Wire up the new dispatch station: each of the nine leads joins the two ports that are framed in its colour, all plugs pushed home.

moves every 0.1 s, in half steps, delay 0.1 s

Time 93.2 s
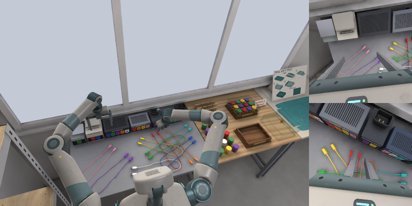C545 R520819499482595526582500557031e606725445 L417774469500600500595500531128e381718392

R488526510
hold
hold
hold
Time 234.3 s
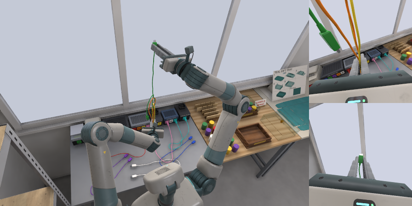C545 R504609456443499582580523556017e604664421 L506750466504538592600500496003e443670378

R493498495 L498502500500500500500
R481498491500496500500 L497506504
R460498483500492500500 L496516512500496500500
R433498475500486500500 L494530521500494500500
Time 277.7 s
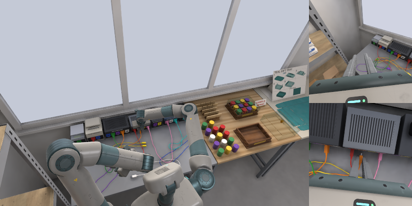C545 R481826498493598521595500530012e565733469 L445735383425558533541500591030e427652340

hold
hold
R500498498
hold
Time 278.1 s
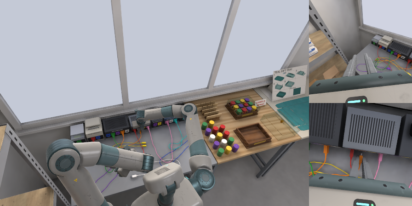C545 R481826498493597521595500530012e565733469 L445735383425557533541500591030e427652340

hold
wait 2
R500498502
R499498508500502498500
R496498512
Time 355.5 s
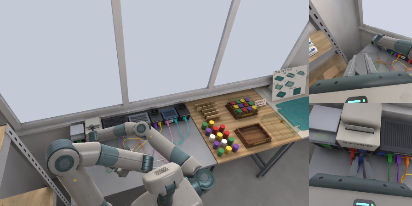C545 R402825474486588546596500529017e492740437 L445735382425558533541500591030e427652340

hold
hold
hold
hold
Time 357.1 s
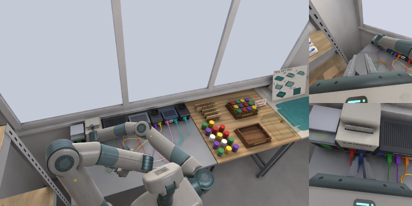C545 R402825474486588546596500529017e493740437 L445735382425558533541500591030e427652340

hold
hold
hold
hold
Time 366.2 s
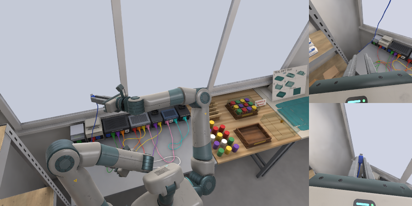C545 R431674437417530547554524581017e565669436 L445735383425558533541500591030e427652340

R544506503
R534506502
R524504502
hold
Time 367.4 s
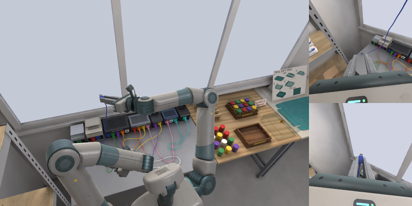C545 R439675438417530547554524580017e572671438 L445735383425558533541500591030e427652340

hold
hold
hold
hold
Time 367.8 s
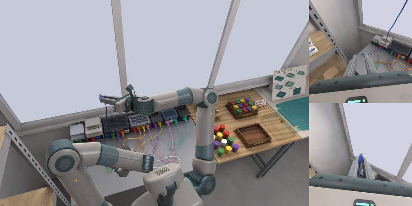C545 R439675438417530547554524580017e572671438 L445735383425558533541500591030e427652340

hold
hold
hold
hold
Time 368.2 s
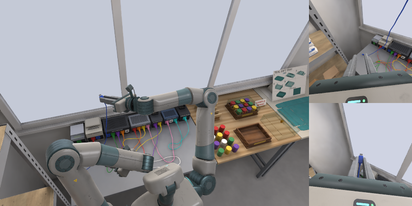C545 R439675438417530547554524580017e572671438 L445735383425558533541500591030e427652340

hold
hold
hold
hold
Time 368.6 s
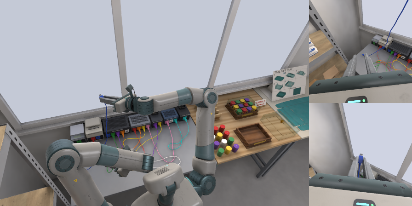C545 R439675438417530547554524580017e572671438 L445735383425558533541500591030e427652340

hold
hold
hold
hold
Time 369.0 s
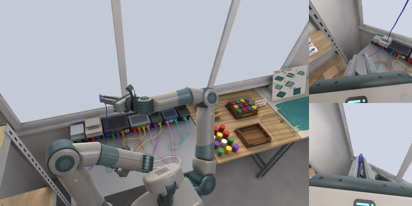C545 R439675438417530547554524580017e572671438 L445735383425558533541500591030e427652340

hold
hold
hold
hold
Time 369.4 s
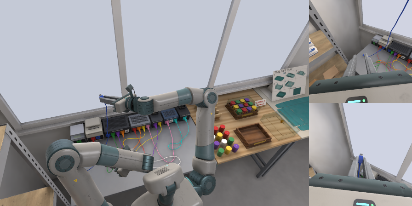C545 R439675438417530547554524580017e572671438 L445735383425558533541500591030e427652340

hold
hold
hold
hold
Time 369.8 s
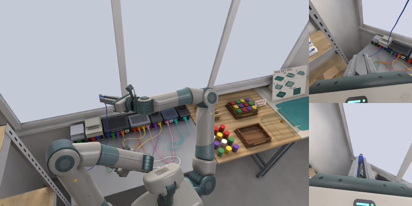C545 R439675438417530547554524580017e572671438 L445735383425558533541500591030e427652340

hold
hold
R491512490
R479530482498500498500
R457562468495498493500
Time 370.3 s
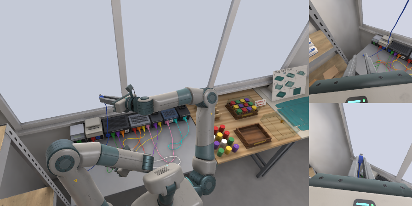C545 R438676438417530547554524580017e571671438 L445735383425557533541500591030e427652340

R436586457488498486500e425500500
R423606449478496474500e403502496
R420614446469494466500e391508494
R428624447467496464500e389520496
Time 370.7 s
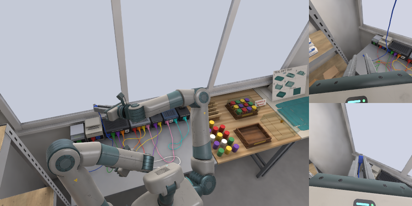C545 R428690432419540543555525579017e559671437 L445735383425557533540500591030e427652341

R439630453469500464500e391528494
R456638460470506463500e395532495
R471642467470512459500
R486648473471516455500
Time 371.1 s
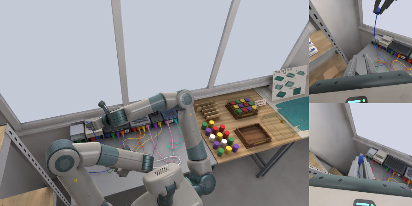C545 R416714423432566533561527574017e539674436 L445735383425558533540500591030e427652340

R495652479474520451500
R498650488480528450500
R496648497488536451500e381550458
R493644519500546462500e385548450
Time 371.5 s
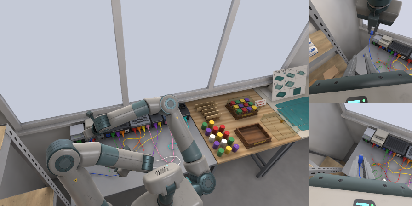C545 R414745420463589527579515559017e515685431 L445735383425558533540500591030e427652341

R490638545514550474500
R490626571522544491500
R489616591524532504500
R487608605517518509500
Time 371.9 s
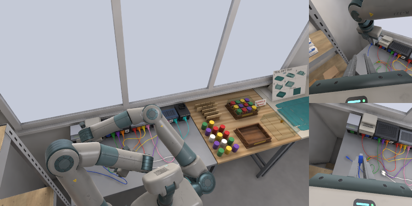C545 R411768426486591538593499537017e501692425 L445735382425558533540499591030e427652341

R486608609
R484606609
R484608607
R483608605
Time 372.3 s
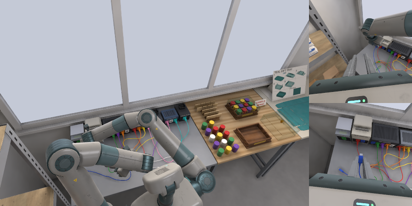C545 R408791448487588546596499529017e497709432 L445735383425558533541500591030e427652341

R483610601
R482612594
R482610584
R487592565e488600510
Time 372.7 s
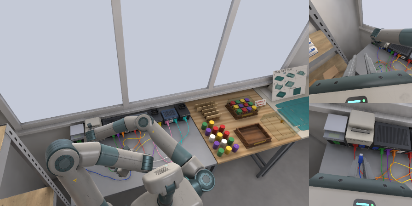C545 R404812465487588545596499529017e493728436 L445735383425558533541500591030e427652340

R490568545e491584507
R496542526e495554503
R498522514
R501508506
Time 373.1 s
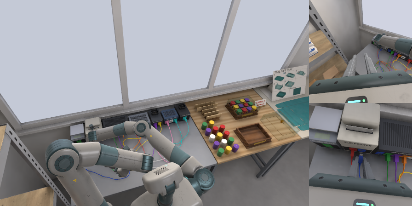C545 R402824473486588546596500529017e492738436 L445735383425558533541500591030e427652340

R502502502
hold
hold
hold
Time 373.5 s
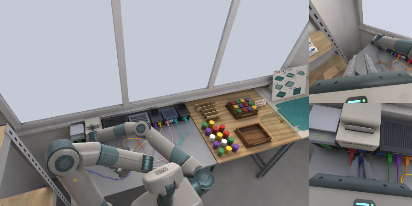C545 R402825474486588546596500529017e492739436 L445735382425558533541500591030e427652340

hold
hold
R504496501
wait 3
R501496504
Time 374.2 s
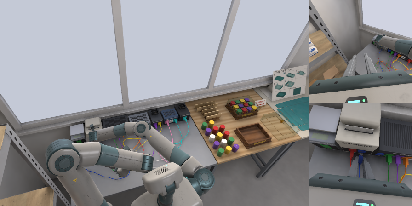C545 R402825474486588546596500529017e492739437 L445735383425558533541500591030e427652340

R501496508
R500498512
R500498514
R497498518
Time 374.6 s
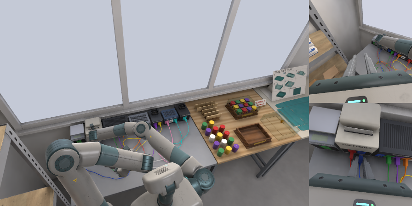C545 R402825476486588546596500529017e492740436 L445735382425558533541500591030e427652340

R496498522
R496498524
R495498528502500502500
R495498530
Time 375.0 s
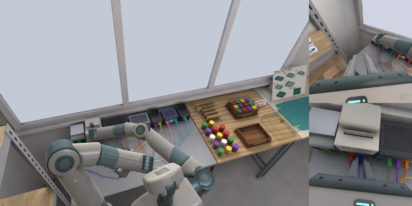C545 R401825477487588545596500529017e491742435 L445735382425557533540499591030e427652340

R495498530
R496498526
R496498522
R500498514
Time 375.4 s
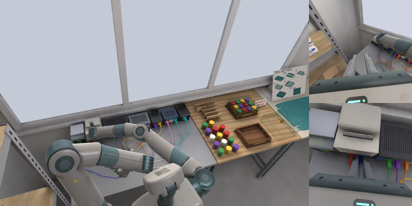C545 R401825478487589544596500529017e490743435 L445735382425557533540499591030e427652341

R503498507
R504498501
R504498499
hold
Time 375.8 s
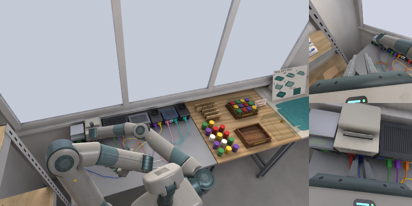C545 R401825478486588545596500529017e491742436 L445735383425558533540500591030e426652341

hold
hold
hold
hold
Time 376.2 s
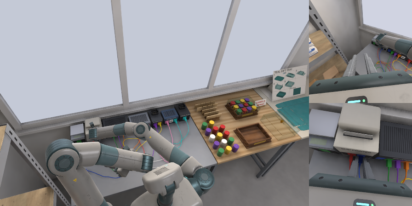C545 R401825478486588545596500529017e491741436 L445735383425558533541500591030e427652341

R504498499500500500510
hold
hold
hold
R503488494
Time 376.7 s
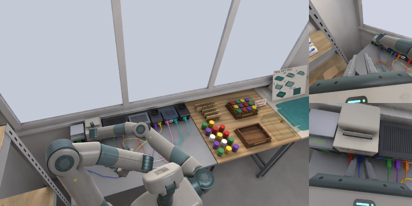C545 R401825478486588545596500529027e492741436 L445735383425558533541500591030e427652340

R504474490
R514454478500494500500
R533434463496484499500
R560432447492472497500
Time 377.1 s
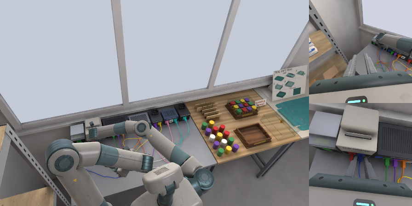C545 R402820476485588545595500531027e493738437 L445735382425558533541500591030e427652340

R589452438489462494500
R609476431487456494500
R619492429485452491500
R622496425485450491500
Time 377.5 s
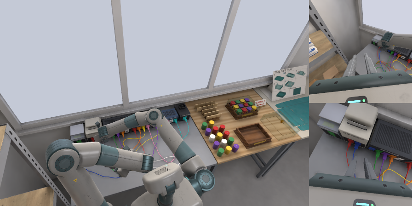C545 R418812465478591536585500553027e510724448 L445735382425558533541499591030e427652340

R624498423486450489500e614472547
R624498423488450488500
R624500423488450486500
R622500423490450486500
